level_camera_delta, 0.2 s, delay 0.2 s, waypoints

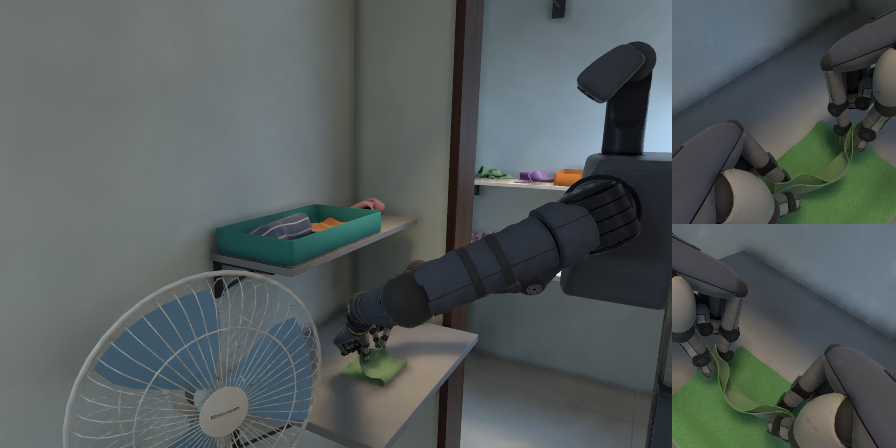R 119 598 1249, -3 93 -38, -96 8 27, 0, tips 15 40 125, 16 53 126, 6 45 63, -10 43 56, -22 42 51. L 70 599 1174, 33 93 18, 63 -8 -77, 0, tips 15 -40 125, 16 -53 126, 6 -45 63, -10 -43 56, -22 -42 51. Base. Camera 1419, 0 21 98, 100 0 0

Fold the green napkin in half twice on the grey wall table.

R488516508499500497501t501514495i502485495m500500501r500500500l501499501 L488515508498500497500t501487495i502514495m500500501r500500500l500500500 B499500500
